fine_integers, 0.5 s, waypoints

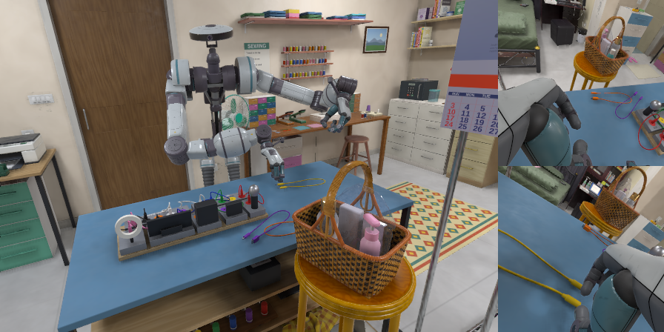R 584 231 20, 14 0 -99, 99 6 14, 9, tips 24 38 133, 26 79 136, 9 55 93. L 635 447 271, -4 -66 -75, -96 -18 22, 9, tips 24 -37 133, 26 -79 135, 9 -54 93. Base. Camera 1792 -116 576, -92 16 -35, 19 98 -4
58435,23085,1983,20858,22107,1506,850,2382,3772,13337,2635,7855,13574,891,5470,9304,63490,44748,27081,19738,-15090,5255,922,2406,-3713,13302,2604,-7943,13496,891,-5408,9262,0,0,0

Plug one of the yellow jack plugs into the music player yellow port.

59079,23466,1112,20853,22114,1535,831,2393,3789,13329,2650,7849,13570,892,5432,9265,63482,44736,27088,19737,-15089,5256,907,2410,-3713,13275,2623,-8006,13574,891,-5366,9195,-5,-1,0
